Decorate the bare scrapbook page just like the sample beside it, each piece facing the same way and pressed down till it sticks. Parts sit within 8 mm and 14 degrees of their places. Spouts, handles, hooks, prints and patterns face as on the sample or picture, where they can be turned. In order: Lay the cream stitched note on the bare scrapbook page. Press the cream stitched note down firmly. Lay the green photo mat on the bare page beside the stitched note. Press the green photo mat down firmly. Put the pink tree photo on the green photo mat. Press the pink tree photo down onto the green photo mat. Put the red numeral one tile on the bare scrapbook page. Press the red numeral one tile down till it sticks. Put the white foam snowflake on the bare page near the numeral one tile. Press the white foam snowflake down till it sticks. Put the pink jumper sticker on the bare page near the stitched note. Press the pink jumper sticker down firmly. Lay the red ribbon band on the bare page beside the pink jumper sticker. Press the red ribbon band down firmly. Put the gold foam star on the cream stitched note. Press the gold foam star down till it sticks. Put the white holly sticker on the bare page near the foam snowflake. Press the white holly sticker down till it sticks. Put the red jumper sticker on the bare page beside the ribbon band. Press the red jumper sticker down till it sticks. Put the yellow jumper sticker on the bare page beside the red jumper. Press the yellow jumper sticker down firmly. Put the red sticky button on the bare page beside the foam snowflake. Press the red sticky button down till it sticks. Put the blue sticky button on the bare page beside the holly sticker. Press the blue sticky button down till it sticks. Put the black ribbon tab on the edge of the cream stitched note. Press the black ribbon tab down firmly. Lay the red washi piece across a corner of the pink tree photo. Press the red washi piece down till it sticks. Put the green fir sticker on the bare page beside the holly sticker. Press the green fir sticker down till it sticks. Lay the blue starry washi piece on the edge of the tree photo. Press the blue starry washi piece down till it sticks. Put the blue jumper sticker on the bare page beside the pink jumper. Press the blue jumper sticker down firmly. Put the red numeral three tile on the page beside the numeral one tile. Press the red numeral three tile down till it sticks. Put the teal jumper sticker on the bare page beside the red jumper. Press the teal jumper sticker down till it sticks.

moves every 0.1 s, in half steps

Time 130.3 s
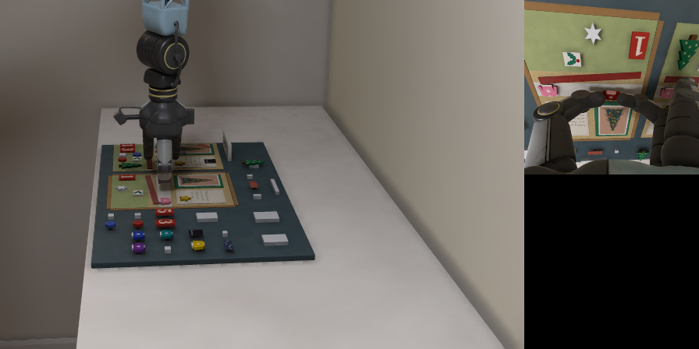C520 R452666692499600506486494599018t500478658i530613666m500519660r470612666e451482680

hold
hold
R500506498
R500512498r500501500
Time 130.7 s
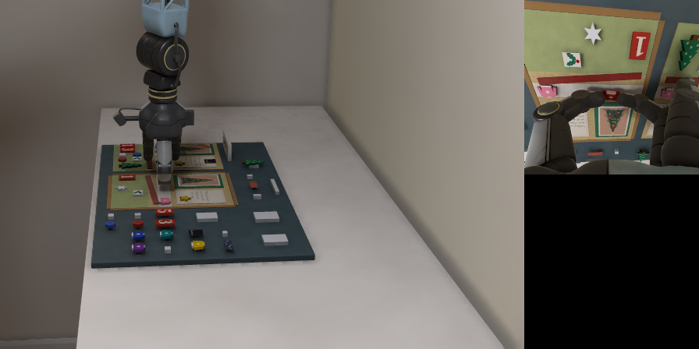C520 R452667691499600506486494599018t500478658i530613666m500519660r470612666e451482680

R500514498i500506495r500502499
R500510500t500501500i500505496m500499500
R500506500t500501500i500502499r500499500
Rt500499500i500499501m500501500r500499500
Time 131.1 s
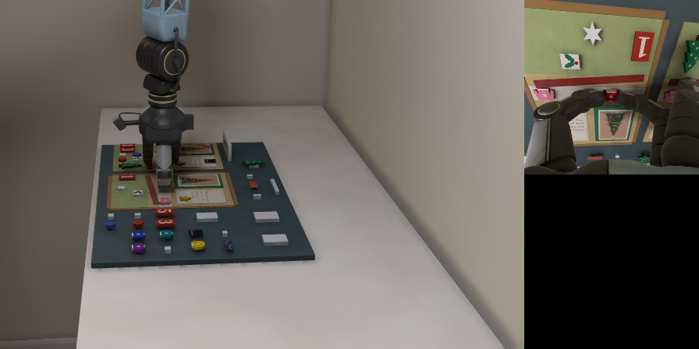C520 R452669691499600506486494599018t500478658i530615665m500519660r470614665e452485680

Rr500498501
Rt500498500m500501500
Rt500498500m500501500
Rt500496500m500503500
